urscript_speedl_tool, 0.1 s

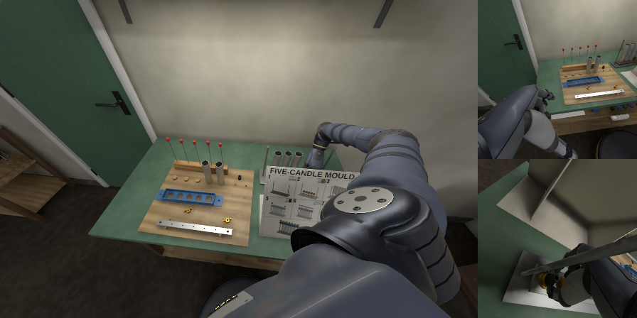R 358 634 497, -5 99 13, -31 11 -94, 15, tips 15 26 125, 15 68 125, 6 43 74, -10 40 66, -22 39 60. L -480 357 13, 49 87 4, 9 0 -100, 72, tips 15 12 123, 16 -105 124, 6 -43 74, -10 -40 66, -22 -39 60. Base. Head -35 47. Camera 689, 0 73 68, 100 0 0

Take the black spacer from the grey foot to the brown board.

speedl(in_tool([0.000, 0.000, 0.000, 0.00, 0.00, 0.00]), a=5) # right
rq_move(239) # right
set_thumb([0.000, 0.000, 0.000]) # right
set_index([0.002, -0.014, 0.002]) # right
set_middle([0.000, 0.000, 0.000]) # right
set_ring([0.000, 0.000, 0.000]) # right
set_little([0.000, 0.000, 0.000]) # right
speedl(in_tool([0.000, 0.000, 0.000, 0.00, 0.00, 0.00]), a=5) # left
rq_move(65) # left
set_thumb([0.000, 0.000, 0.000]) # left
set_index([0.000, 0.000, 0.000]) # left
set_middle([0.000, 0.000, 0.000]) # left
set_ring([0.000, 0.000, 0.000]) # left
set_little([0.000, 0.000, 0.000]) # left
set_base([0.000, 0.000, 0.00])
set_head([0.00, 0.00])
